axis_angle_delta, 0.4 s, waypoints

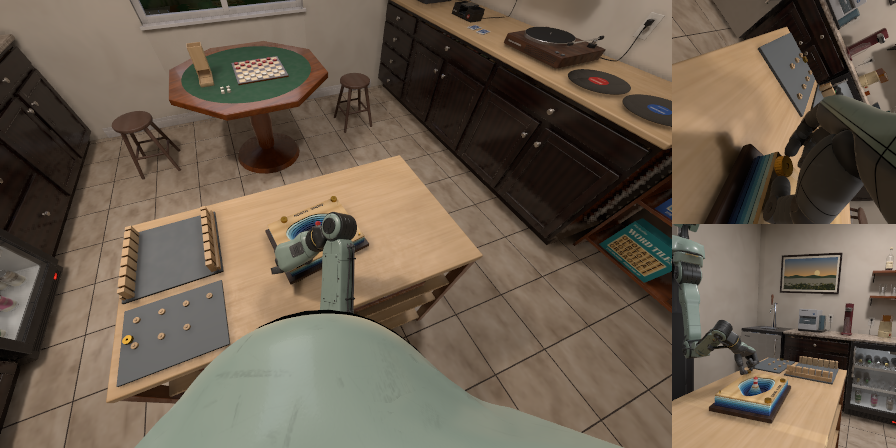R 497 72 63, 34 14 -93, -27 96 4, 16, tips 22 31 128, 23 82 131, 8 52 90, -13 49 79. Base. Camera 103 -11 796, 59 -9 -80, -15 -99 0

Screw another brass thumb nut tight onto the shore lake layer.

position: 0.0 0.1 -0.1; rotation: -0.01 -0.07 -1.00 0.8; gripper: 0.8; thumb: 0.0 0.5 0.0; index: 0.1 -0.9 0.0; middle: 0.0 0.0 0.0; ring: 0.0 0.0 0.0
base: 0.0 0.0 0.0
